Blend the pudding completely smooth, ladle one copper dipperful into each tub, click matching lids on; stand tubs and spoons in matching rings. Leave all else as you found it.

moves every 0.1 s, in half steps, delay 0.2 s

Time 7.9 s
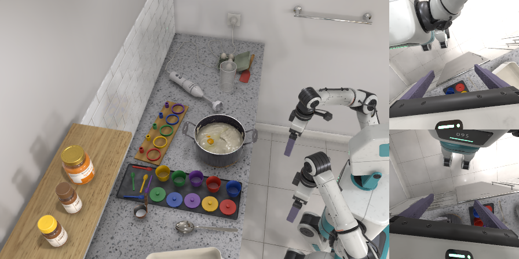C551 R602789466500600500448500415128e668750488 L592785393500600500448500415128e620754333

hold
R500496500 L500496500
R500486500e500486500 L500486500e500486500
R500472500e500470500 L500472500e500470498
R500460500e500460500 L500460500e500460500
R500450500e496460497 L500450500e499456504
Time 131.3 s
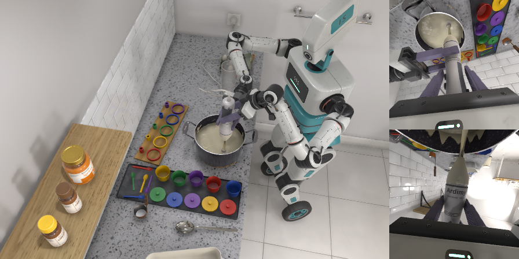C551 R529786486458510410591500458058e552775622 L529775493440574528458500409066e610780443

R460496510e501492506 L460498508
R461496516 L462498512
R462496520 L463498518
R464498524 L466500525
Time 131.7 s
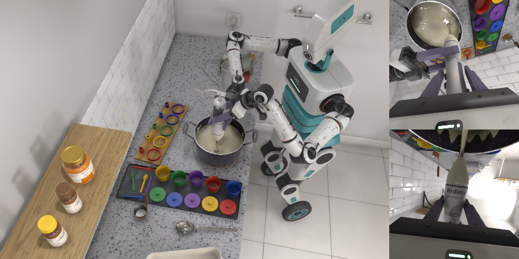C551 R521786488458510410591500458058e552775624 L520775494439574528458500409066e605778447

R469496529 L471500530
R474496532 L474498532
R480494535 L480498535
R486496538 L486498538
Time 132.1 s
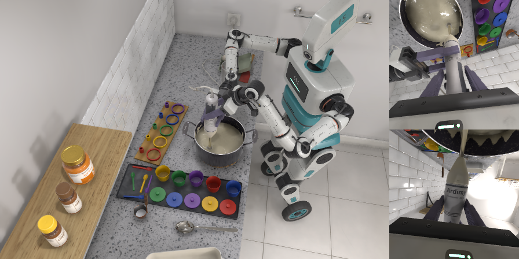C551 R513786494458510410591500458058e553775629 L513775500439574528458500409066e601777453

R491496541 L491498541
R495496542 L495498542
R503496541 L501500543
R509496542 L507500542
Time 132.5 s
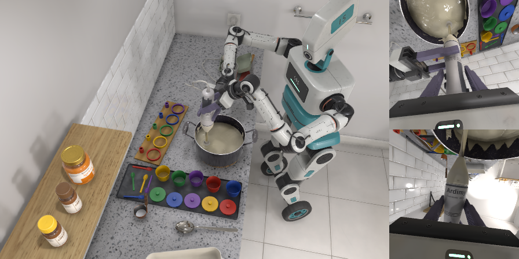C551 R511786502458510410591500458058e554775637 L511775509439574528458500409066e597776458

R514496541 L516498541
R518496537 L520498538
R525498534 L525500534
R529496531e515486531 L529500531
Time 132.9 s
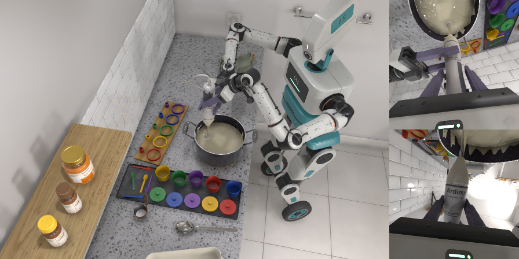C551 R513786511458510410591500458058e557775646 L513775518439574528458500409066e595775461

R534496526e514488527 L534500528
R537498520 L537498522
R540498515 L540498517
R541498511 L541500511e508494489
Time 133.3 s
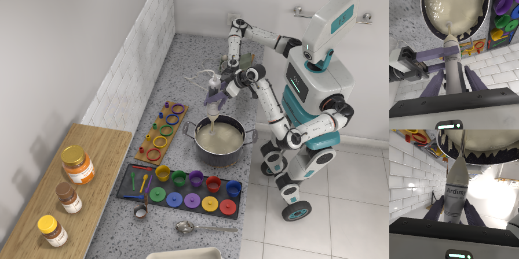C551 R520786517458510410591501458058e560775652 L520775524439574528458500409066e595776461

R542496505 L542500505
R543496499 L543500499
R544498493 L544500493
R540498488 L540500488
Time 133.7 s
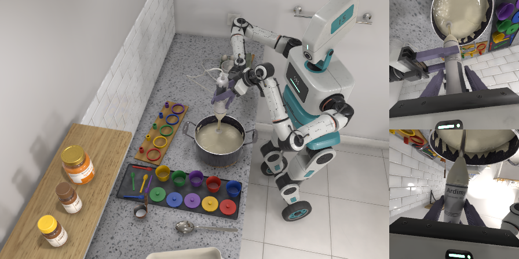C551 R529786518458510410591501458058e561775654 L529775525439574528458500409066e597776457

R533496487 L532500489
R522496487 L522500489
L511500494
R502498498
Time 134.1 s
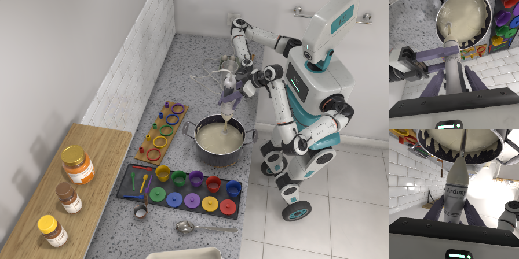C551 R536786516458510410591501458058e559775651 L536775522439574528458500409066e600777454

hold
hold
R512496502 L512498502500500500460
R524496502 L524500502500500500460
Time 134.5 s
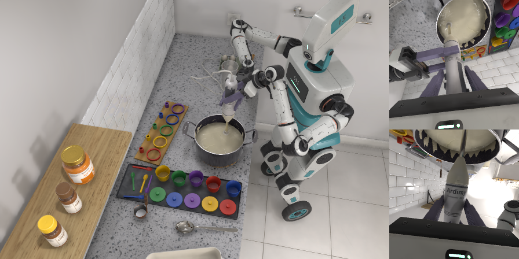C551 R536786516458510410591500458058e559776651 L536775522439574528458500409066e600777454

R535496496e497490491 L533498495500500500460
R541496484 L539500486e525492474
R541498474 L540500476500500500460e536486463
R537498470 L537500472500500500490e536490465
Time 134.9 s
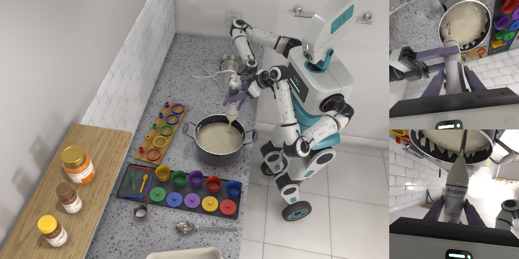C551 R543786514458510410591500458058e559774649 L543775521439574528458500409051e603776450

R528496464 L528500466500500500490e531500471
R517496458 L517500460500500500490e526508476
R509498455 L507500455
R503498454 L503500456
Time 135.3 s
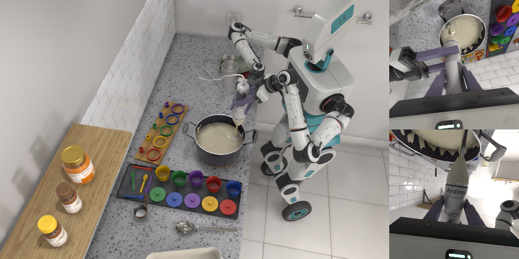C551 R549786507458510410591500458058e555774639 L549775513439574528458500409051e610776443

R500496453 L497500455
R495496455 L493500456
R489496456 L489500458
R484498459 L484500459
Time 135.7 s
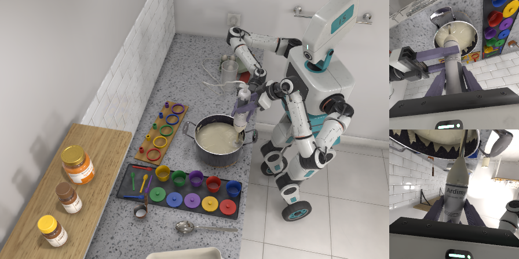C551 R548786497458510410591500458058e553774628 L548775503439574528458500409051e615779439

R480498460e500494465 L478500462
R474496461e499496471 L474500463
R471496465e498504475 L471498467
R468496471e500502478 L468500471
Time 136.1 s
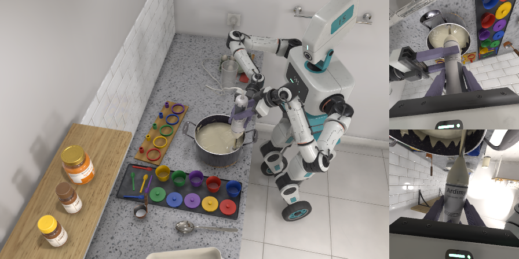C551 R544786488458511410591501458058e552774621 L543775494439574528458500409051e618781437

R464498474 L463500476
R459496477 L459500479
R458496483 L458498485
R458496487 L457500489498500500500
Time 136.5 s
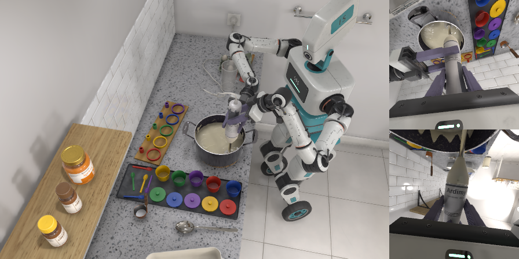C551 R536786482458511410591501458058e552774617 L535775488439574529458501409051e616781438

R455496493 L454498495
R454496499 L454498499
R455496505e500498502 L455498505
R454494509 L456498511
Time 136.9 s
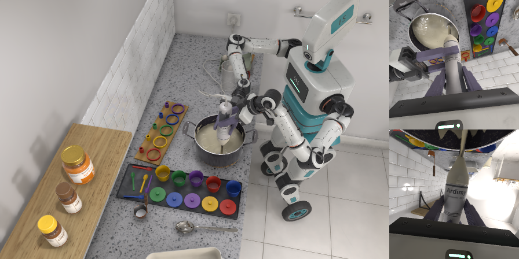C551 R526787480458511410591500458058e552775616 L526775487440574528458501409051e611780442

R457496513 L457498515
R459498518 L458500520
R460496522 L460498524
R463496526 L463498528
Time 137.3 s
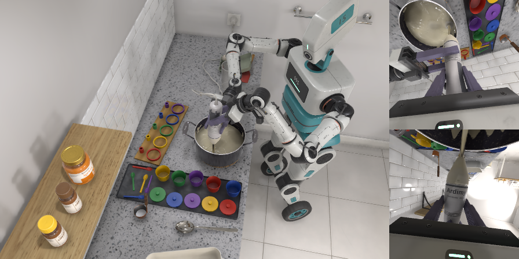C551 R516786483458510410591500458058e552774619 L516775489440575528458500409051e606777447

R467494531500500502500 L468496533
R470496536 L472498536
R475496539 L475498541
R479496541 L481498543
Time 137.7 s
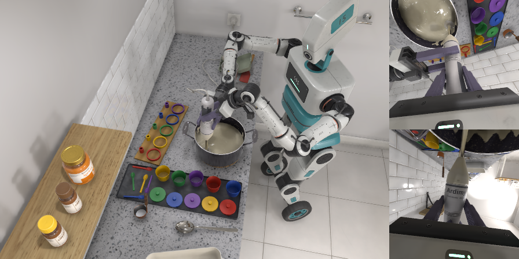C551 R509786490458510410591500458058e552774624 L509775496440575528458500409051e600775454

R485496542 L485498544
R489496545 L491498545
R497498544 L497500546
R501498545 L500500547
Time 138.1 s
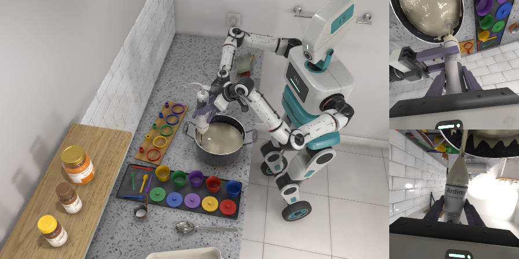C551 R505786499458510410591500458058e553774632 L505775506439575528458500409051e596774460

R505498545 L506500548e494494513
R511496546 L511498546
R515494543 L517498545
R522496540 L522498542
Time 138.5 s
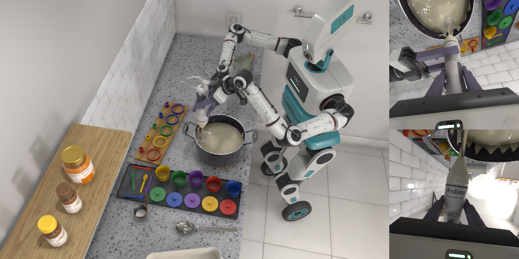C551 R506786509458510410591500458058e556775642 L506775516439574528458500409051e594773463

R526498539 L526500541
R529498535 L528500537
R533496532e517484531 L533498534
R536496528e517488531 L536498528
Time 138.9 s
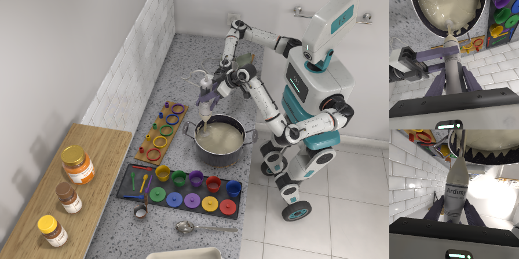C551 R511786518458510410591500458058e559775651 L511775524439574528458500409051e593773465

R531496519e513494522 L531498521
R522498512e508492511 L522500514
R513498506e505494507 L513500506
Re502494500 L506500503
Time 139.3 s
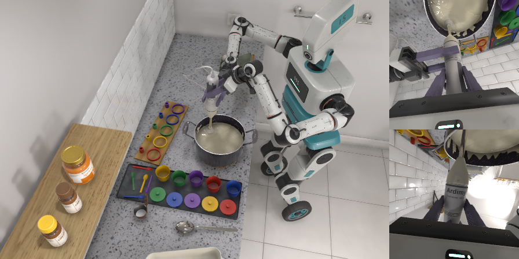C551 R517786522458510410591500458058e562775657 L517775529439574528458499409051e593773464

hold
hold
R510496504 L510500504
R521496507 L521500507
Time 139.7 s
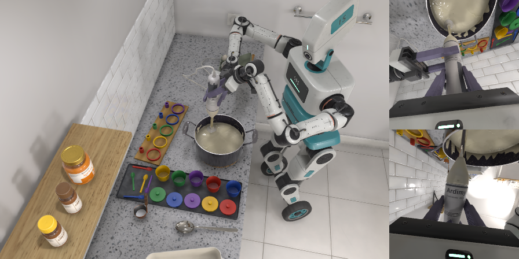C551 R518786523458510410591500458058e562774657 L518775529439575528458500409051e593773464

R533496509 L533500509
R541496509 L541500509
R546496503 L546500505
R549498500 L548500502
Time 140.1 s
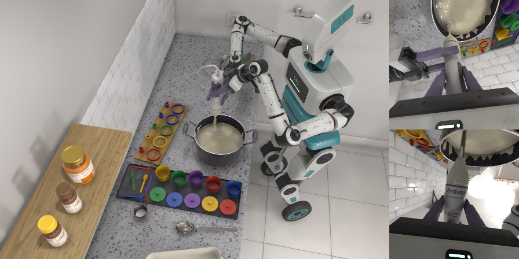C551 R524786524458510410591500458058e564775659 L524775531439574528458500409051e594773462

R548498494 L547500496
R544498489 L544500491
R543498483e491490482 L543500485
R542498478 L542500480
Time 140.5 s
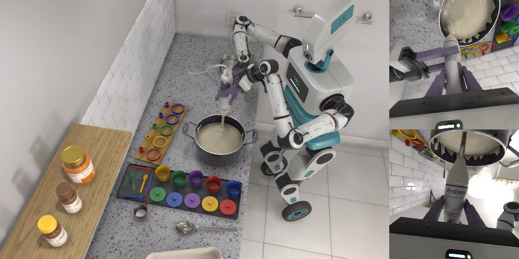C551 R534786523458510410591500458058e564775659 L534775530439574528458500409051e597774459

R541498474 L540500476
R537498470 L537500472
R532496467 L531500469
R528496464 L528500466
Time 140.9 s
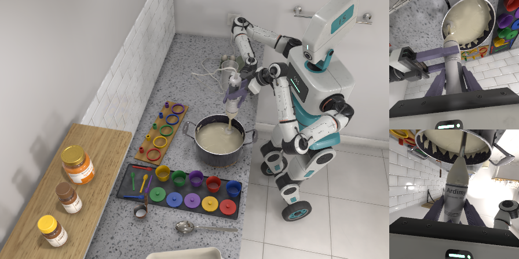C551 R543786518458510410591500458058e560775653 L543775524439574528458500409051e601776453

R525498459e482492450 L525500461e528504468
R521498457e482490446 L521500459e539496462
R515496456 L515498458e543490462
R511496455 L511498457e538498468
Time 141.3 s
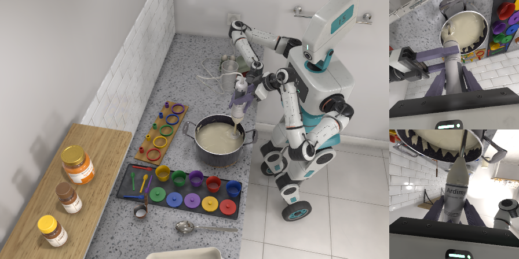C551 R548786509458510410591500458058e556774642 L548775516439574528458500409051e608776445

R505496454 L505500456
R500498453 L499500455
R493498454 L493500456
R491498456 L491500458
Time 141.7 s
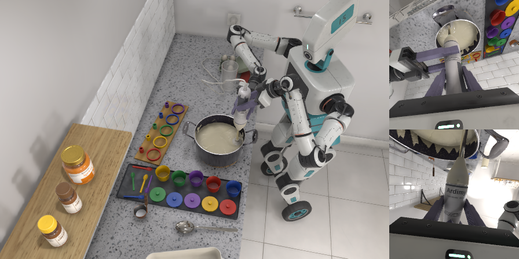C551 R549786500458511410591501458058e553773631 L549775506439574528458500409051e615778439

R485496457 L484500459
R480496458e498498465 L480500460
R474496461e499496467 L476498464
R471496465e498502473 L471498467
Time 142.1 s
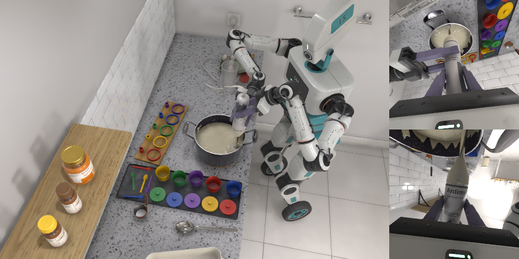C551 R546786490458511410591501458058e552773623 L545775497439574528458500409051e618780437

R467496468e500502476 L466500470
R464498472 L464500474
R461496477 L461500479
R459494481 L458498483
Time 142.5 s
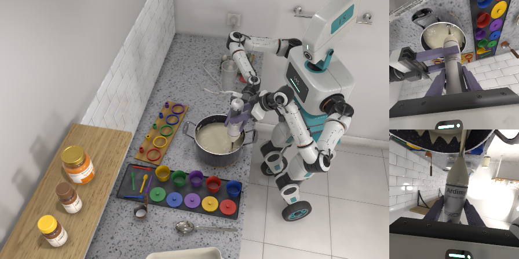C551 R538786483458511410591500458058e552773618 L538775490439574528458500409051e618780437

R456496487 L457498489
R455496491 L454500495
R454496499e500498500 L453498500
R455496503 L455498505
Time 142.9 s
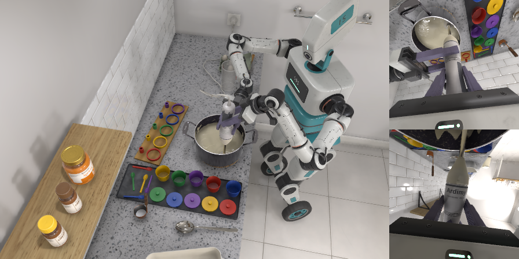C551 R529786480459511410591500458058e552774616 L529775487439574528458500409051e613780440

R454496507 L456498509
R456496511 L455500513
R457496517 L456498519
R460496524 L459498526
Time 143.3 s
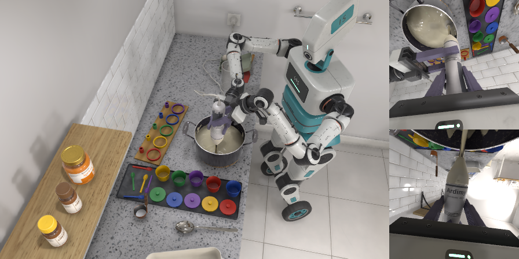C551 R519786482459511410591500458058e552774617 L519775488439574528458500409051e608778445

R463496528 L463498530
R465496531 L466498533
R470496534 L470498536
R474496538 L473498540
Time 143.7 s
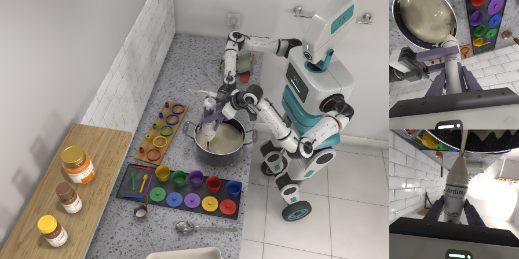C551 R511786487459510410591500458058e552774622 L511775494439574528458500409051e602775451

R479496541 L479498543
R483496542 L483498544
R489496543 L489498545e486492522
R493496543 L495498546e489490518
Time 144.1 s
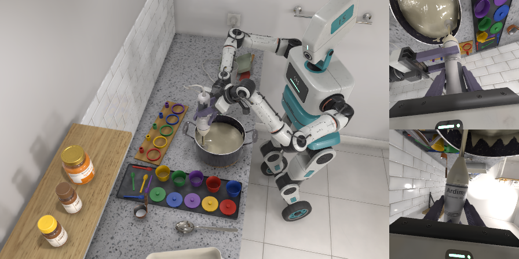C551 R506786496459510410591500458058e553774630 L505775503439575528458500409051e597774458

R498496536 L500498538
R502496527 L501498529
R500498512
hold
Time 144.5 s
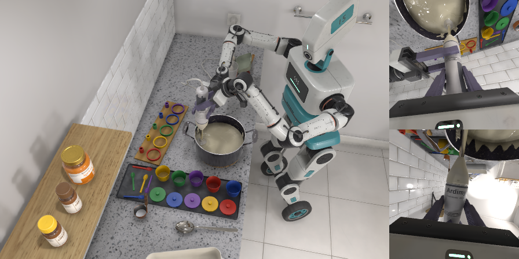C551 R505786504459510410591500458058e555774637 L505775511439575528458500409051e595772461

hold
hold
R502496511 L502498512
R505496521 L504498523
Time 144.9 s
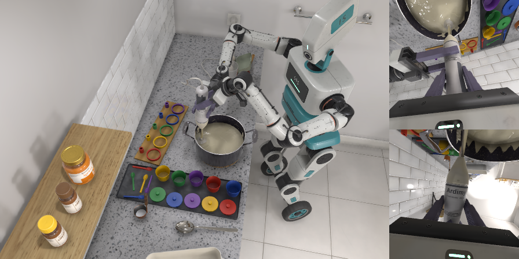C551 R505786505459511410591500458058e555774637 L505775511440575528458500409051e595772461

R509496532 L509498534
R514496539 L514498541
R520498542 L519500544
R524498540 L525500543
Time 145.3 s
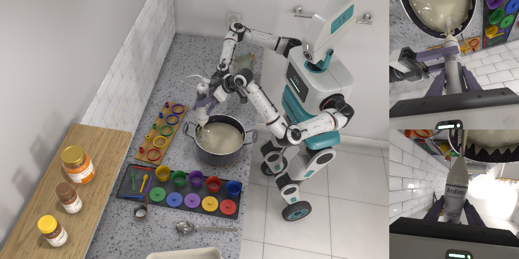C551 R507786511458510410591500458058e556774644 L506775517439575528458499409051e594772463

R529498535 L530500537
R531496531e517490533 L533498534
R536496528e517488531 L536498530
R539496525e516492527 L540498527
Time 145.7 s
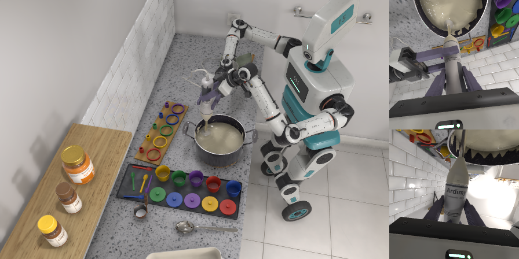C551 R512786519458510410591500458058e560774653 L512775525439574528458499409051e593772464

R541498521e515494523 L541500521
R544498515 L544500517
R545498509 L545500511
R546496505 L547500508
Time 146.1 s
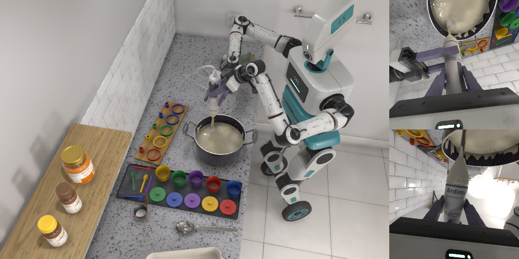C551 R521786524458510410591500458058e564774658 L521775530439574528458499409051e594773463

R547496500 L546500501
R547498496 L547500498e513498480
R546498489 L546500491e516498476
R545496485 L545498487
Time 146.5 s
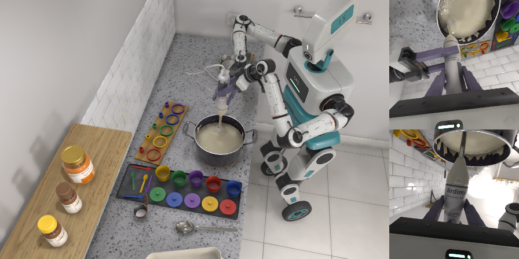C551 R531786524458510410591500458058e564775660 L531775530439574528458499409051e596773459

R542496478 L542498480
R538498476 L540500478
R537498472 L537500474
R534498467 L533500469
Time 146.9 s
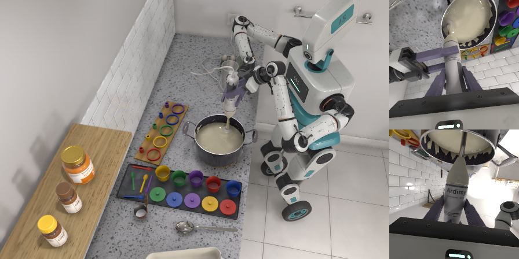C551 R540786520458510410591501458058e562774656 L540775526439574528458499409051e600774454

R530498462e480492450 L530500464
R525498459e482488450 L526500462
R521498459 L521500461
R515498456 L517500460
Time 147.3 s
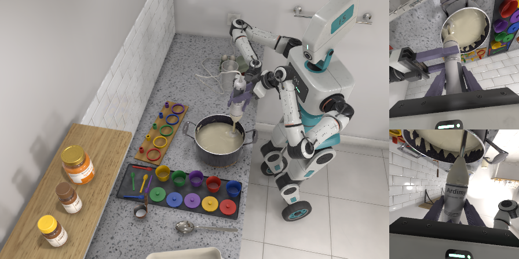C551 R547786512458510410591501458058e558773646 L547775519439574528458499409051e606776447

R511496455 L511498457
R505498454 L505500456
R500498453 L499500455
R496496453e492494450 L495498457
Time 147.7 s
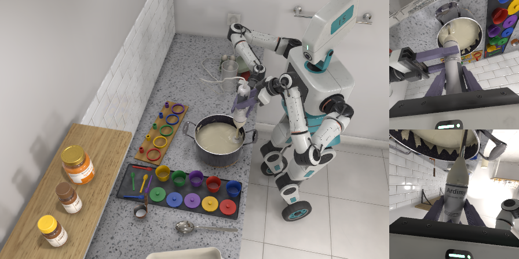C551 R549786503458511410591501458058e554773635 L549775509439574528458499409051e611779442

R491496454e493496456 L491498456
R487496455e494500461 L486498459
R480498458e496504465 L480500460
R476498462e497504467 L476500464
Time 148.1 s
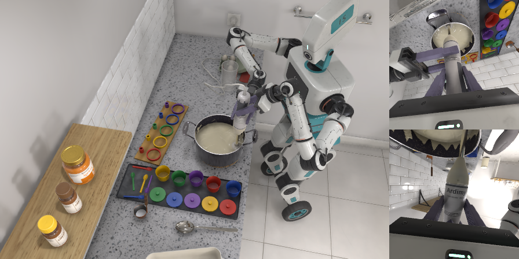C551 R547786493459511410591501458058e553772625 L547775499439574528458500409051e616781438

R472496463e499502469 L471498465
R467496466e498506475 L469498469
R464496472e499504480 L464498474
R461496475e499506482 L461498479
